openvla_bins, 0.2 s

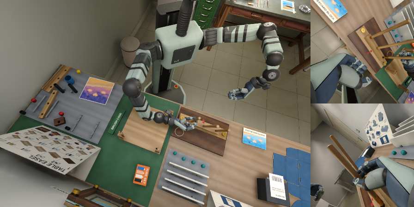R 222 96 835, 92 -40 3, 39 89 -22, 9, tips 14 28 104, 20 50 105, 5 49 105, -9 36 47. L 423 -49 829, -97 11 21, -23 -67 -70, 20, tips 12 -23 105, 18 -55 105, 4 -55 105, -10 -56 102. Base. Camera 962, 3 -42 -91

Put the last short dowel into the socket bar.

128 129 130 130 129 128 0 128 128 128 128 128 128 128 128 128 128 128 128 128 128 128 128 128 128 61 128 128 128 128 128 128 128 128 128 128 128 128 128 128 128
